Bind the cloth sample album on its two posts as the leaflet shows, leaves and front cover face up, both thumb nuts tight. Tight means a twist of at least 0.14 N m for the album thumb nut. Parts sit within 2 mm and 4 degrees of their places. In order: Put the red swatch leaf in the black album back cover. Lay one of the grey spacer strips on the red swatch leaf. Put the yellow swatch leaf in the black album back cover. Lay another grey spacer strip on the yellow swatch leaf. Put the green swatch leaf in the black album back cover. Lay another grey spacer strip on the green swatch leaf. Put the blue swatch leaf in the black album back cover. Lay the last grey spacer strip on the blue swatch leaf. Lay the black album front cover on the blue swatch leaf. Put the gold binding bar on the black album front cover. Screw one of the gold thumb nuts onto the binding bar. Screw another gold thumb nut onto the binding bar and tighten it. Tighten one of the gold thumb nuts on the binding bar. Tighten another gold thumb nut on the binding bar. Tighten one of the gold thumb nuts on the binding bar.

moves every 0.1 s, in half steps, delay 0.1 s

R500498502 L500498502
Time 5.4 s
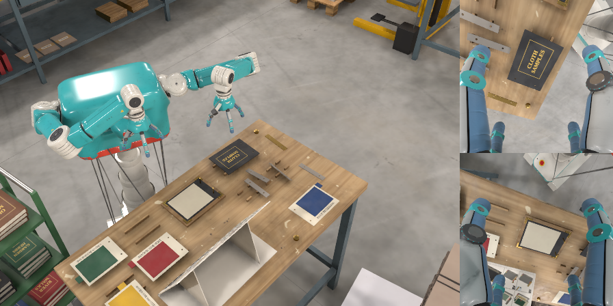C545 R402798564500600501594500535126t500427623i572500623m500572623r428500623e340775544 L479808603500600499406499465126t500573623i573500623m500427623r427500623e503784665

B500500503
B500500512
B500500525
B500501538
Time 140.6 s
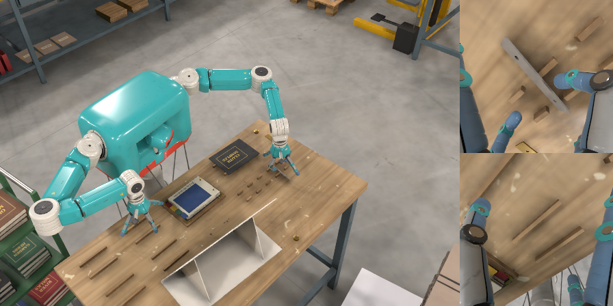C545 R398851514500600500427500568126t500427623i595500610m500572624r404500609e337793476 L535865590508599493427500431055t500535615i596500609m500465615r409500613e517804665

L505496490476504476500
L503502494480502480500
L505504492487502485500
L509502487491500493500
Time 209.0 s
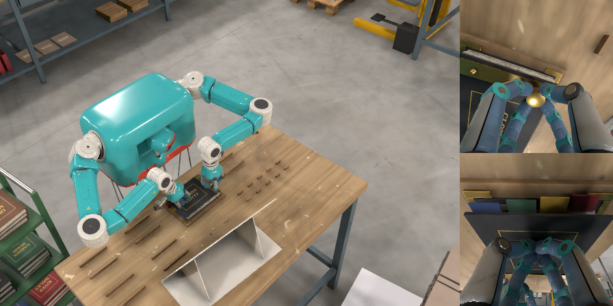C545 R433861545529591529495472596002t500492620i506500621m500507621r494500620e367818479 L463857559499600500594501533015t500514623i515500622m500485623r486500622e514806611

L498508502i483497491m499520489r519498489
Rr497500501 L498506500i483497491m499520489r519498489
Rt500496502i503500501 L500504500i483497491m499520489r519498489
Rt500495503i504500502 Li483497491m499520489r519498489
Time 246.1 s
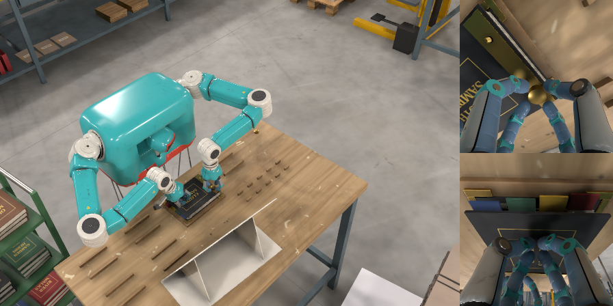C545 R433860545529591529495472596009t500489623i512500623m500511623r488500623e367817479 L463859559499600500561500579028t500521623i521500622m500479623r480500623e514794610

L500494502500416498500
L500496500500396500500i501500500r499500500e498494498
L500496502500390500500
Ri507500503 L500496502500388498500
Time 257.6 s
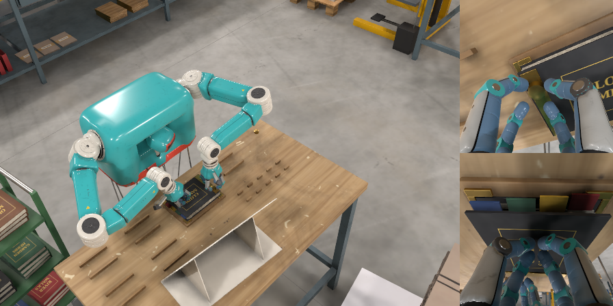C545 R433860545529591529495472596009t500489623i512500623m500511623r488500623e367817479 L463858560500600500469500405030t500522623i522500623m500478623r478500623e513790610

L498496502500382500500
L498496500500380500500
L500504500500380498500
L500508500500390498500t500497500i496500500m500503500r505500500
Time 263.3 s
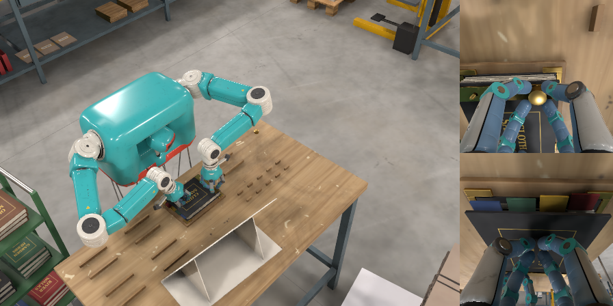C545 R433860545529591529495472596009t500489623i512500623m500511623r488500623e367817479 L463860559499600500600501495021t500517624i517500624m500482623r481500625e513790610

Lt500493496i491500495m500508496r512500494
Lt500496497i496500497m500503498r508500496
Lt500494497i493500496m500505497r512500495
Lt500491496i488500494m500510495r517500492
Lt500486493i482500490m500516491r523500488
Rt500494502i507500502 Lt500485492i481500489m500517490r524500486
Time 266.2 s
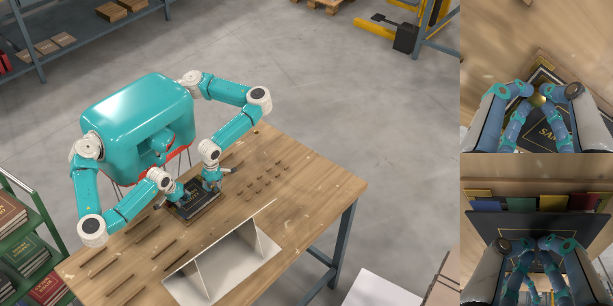C545 R433860545529591529495472596009t500489623i512500623m500511623r488500623e367817479 L463860559500600500559500419015t500514622i513500622m500484622r484500623e513790610

L498496500500588502500t500483490i475499483m501527482r530499479
L496496502500612502500i475499484m501527483r530499479
L498498500500612500500i475499484m501527482r530499479e498498496
L498498504502574500500t500487492i476499485m501527483r529499479
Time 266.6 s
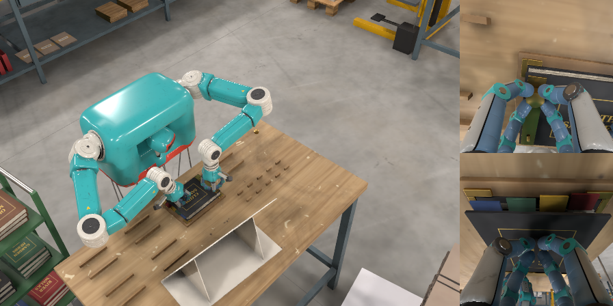C545 R433860545529591529495471596009t500489623i512500623m500511623r488500623e367817479 L463860558499600499502499400015t500511621i514500622m500482623r484500623e513791610

L501498508500532500500i476499484m501528483r526498481
L502498506500510500500t500488493i475498484m501528482r526498482
Li475498484m502528482r526498482
Li475498484m502528482r526498482
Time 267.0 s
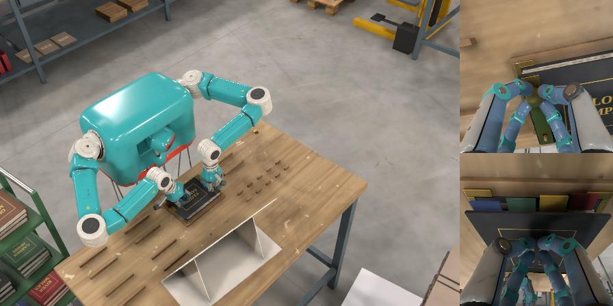C545 R433860545529591529495472596009t500489623i512500623m500511623r488500623e367817479 L463860559499600499478499402015t500512621i514500622m500483623r486500622e513790610

Li475497484m502528482r526497482
L502498506502508500500i475497483m502527482r526497482
L500498506502542500500t501488493i475497483m502527482r526497482
L500500506502578500500i475497484m502528482r526497482
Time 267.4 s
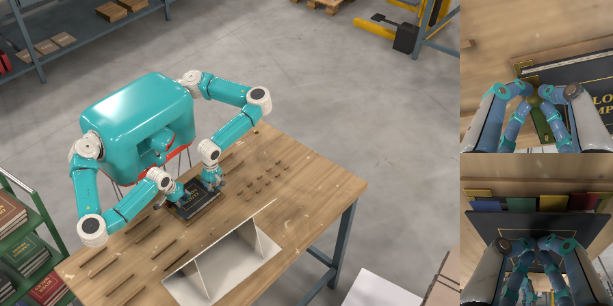C545 R433860545529591529495472596009t500489623i512500623m500511623r488500623e367817479 L463860559499600500473499404015t500512621i514500622m500483623r486500622e513790610

L500500506500600500500i475497483m502528482r526496482
Rt500495502 L500500506500600500500t501488493i475496484m502529481r525496482e500494502
L500498504500566500500t501486492i475496484m502527482r525496483
L500498502500528500500t501485491i474497483m503526482r525497483
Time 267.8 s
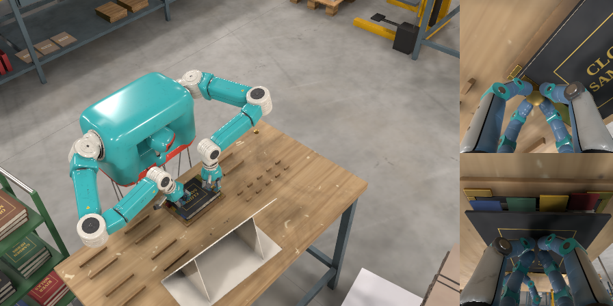C545 R433860545529591528495472596009t500489623i512500623m500511623r488500623e367817479 L463860559500600500419500441015t500515623i515500622m500486621r486500622e513790610

Li474497483m503525483r525497483
L498498500500504502500t501484490i474497483m503524483r525497483
Lt501483490i474497483m503525483r525497483
Lt501483490i473497482m503525482r525497482
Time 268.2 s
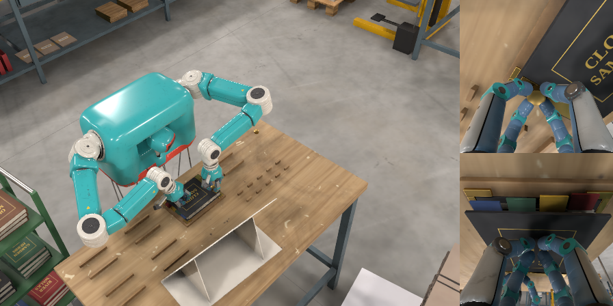C545 R433860545529591529495472596009t500488623i512500623m500511623r488500623e367817479 L463860559499600500416499446015t500515623i515500622m500486621r486500622e513790610

Lt501487493i479498487m502520487r520498487
Lt500495498i492499497m501507497r508499497
Lt500501500i501500500m500499500r499500500
Lt500502500i502500500m500498500r498500500
Lt500503500i503500500m500497500r497500500
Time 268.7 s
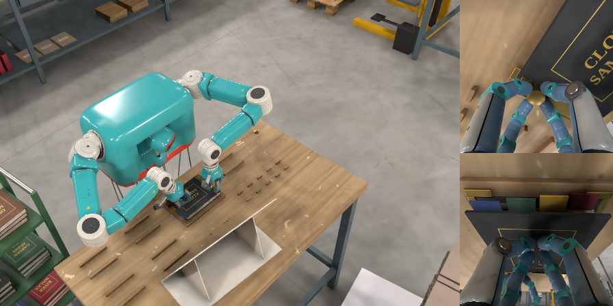C545 R433860545529591529495472596009t500488623i512500623m500511623r488500623e367817479 L463860559499600500416499446019t500517623i516500623m500484622r484500622e513790610

Lt500504500i504500500m500497500r496500500
Lt500505500i506500500m500494500r495500500
Li507500501m500495501r495500501
Li507500501r495500501
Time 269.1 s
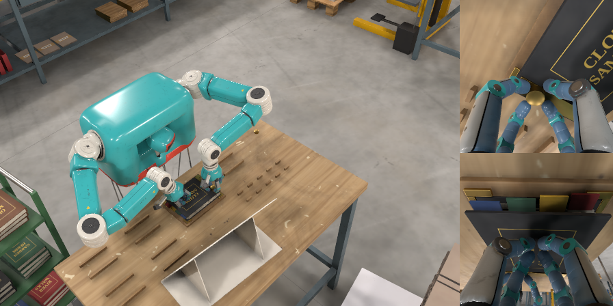C545 R433860545529591529495472596009t500488623i512500623m500511623r488500623e367817479 L462860559499600500415499447028t500521623i520500622m500480622r481500622e513790610

Ri508500502 Lt500501500r496500501
Li505500501r496500501
Lr496500501
Ri507500503 Li503500501
L500492502i502500501
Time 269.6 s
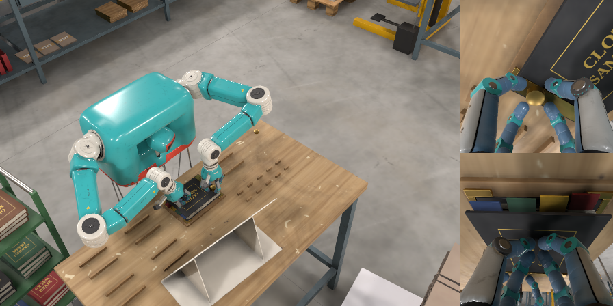C545 R433860545529591528495472596009t500489623i512500623m500511623r488500623e367817479 L462860559499600500415499447031t500523623i525500622m500478623r477500623e513790610

L500482502500498498500i502500501r497500501
L505468510500492498500i499500501r499500501
Rt500495503 L512460523500482500500i498500500r501500500
L530466550500458500500i497500500r502500500
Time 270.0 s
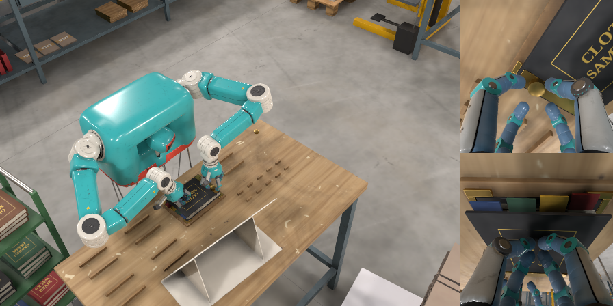C545 R433860545529591529495472596009t500489623i512500623m500511623r488500623e367817479 L463856561500600500418500443031t500523623i526500624m500478623r475500624e513788611

Ri506500504 L548478576500436500500
L560490597502420500500
L565496607502412500500
L567500611500410500500
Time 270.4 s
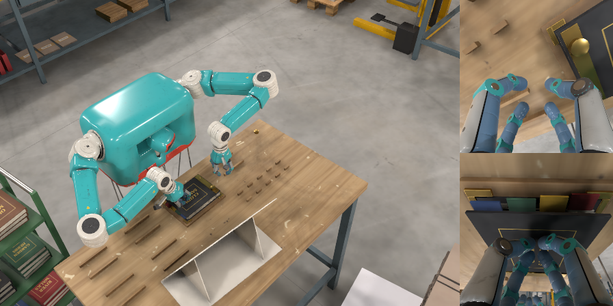C545 R433860545529591529495472596009t500489623i512500623m500511623r488500623e367817479 L474852578500600500454500411031t500523623i524500623m500478623r476500623e520784628

L569498611500410500500
Rt500494502 L571500608502410500500
L571500606502408500500e474482651
L569502607502408500500e458478648
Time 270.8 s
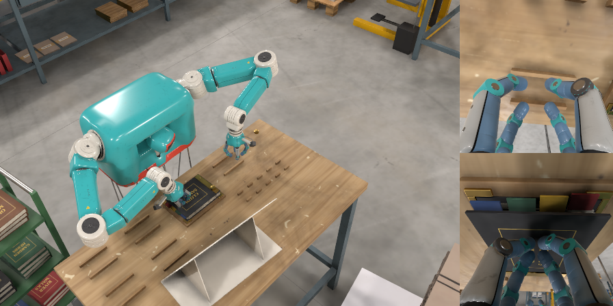C545 R433860545529591529495472596009t500489623i512500623m500511623r488500623e367817479 L492853604499600500529500404032t500523623i523500623m500478623r477500623e521781668

Ri507500503 L565504609502408500500e443480639
L562504613502408500500
L556504616500408498500
L548504618500408498500
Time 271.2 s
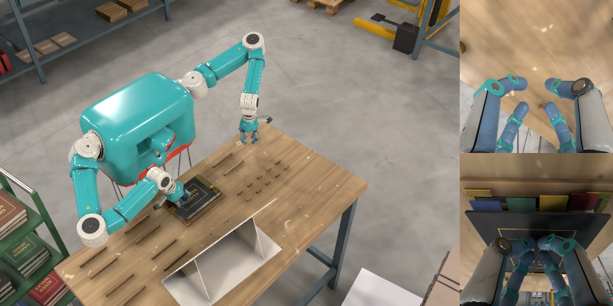C545 R433860545529591529495472596010t500488623i512500623m500511623r488500623e367817479 L504854625499600500578500437032t500523623i523500623m500478623r477500623e511778691

L540504619502410500500
Rt500495502i507500502 L529506612502418500500
L518506595500432500500e422486549
L509502555500458500500
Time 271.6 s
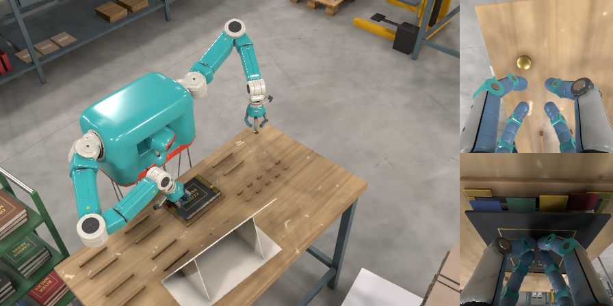C545 R433860545529591529495472596009t500488623i512500623m500511623r488500623e367817479 L512856650500600500600500496032t500523623i523500623m500478623r477500623e491772710

L503498518
hold
hold
L500498500
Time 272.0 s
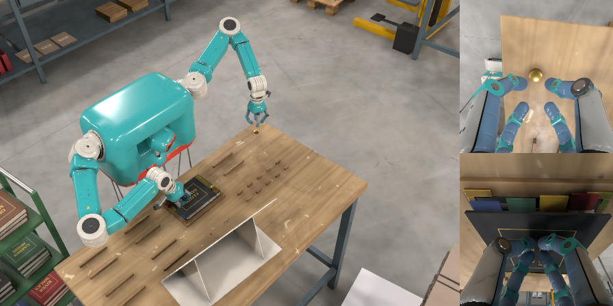C545 R433860545529591528495472596009t500488623i512500623m500511623r488500623e367817479 L513857654500600500600500508032t500523623i523500623m500478623r477500623e485771714

hold
L500508500
Ri506500503 L498526502
L498544502
L500552502502500500500
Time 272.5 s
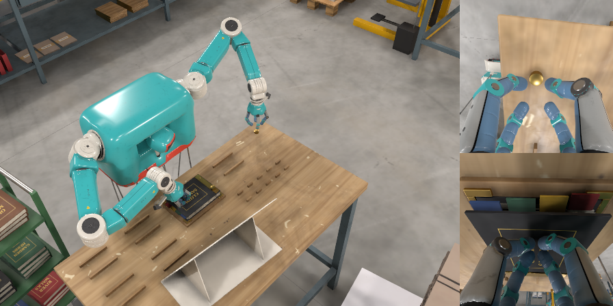C545 R433860545529591528495472596009t500488623i512500623m500511623r488500623e367817479 L513861655500600500600500508032t500523623i523500623m500478623r477500623e486771713

L500548500
L500536500
L500522500t500495501i494500500m500504501r506500500
L500510500t500495501
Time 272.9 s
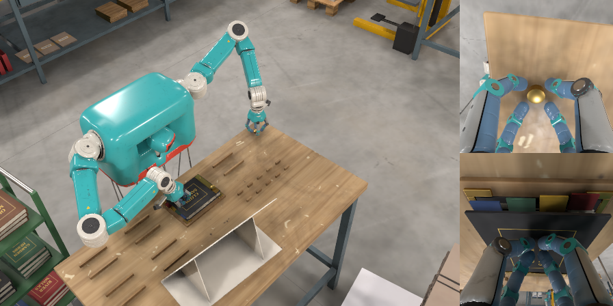C545 R433860545529591529495472596010t500488623i512500623m500511623r488500623e367817479 L513871655500600501600500508031t500523623i523500623m500478623r477500623e492773710

Lt500495500i494500500m500505500r506500500
L498502502t500494500i494500500m500506500r506500500
Lt500494499i494500499m500506499r506500499
Lt500494500i494500500m500506500r506500500
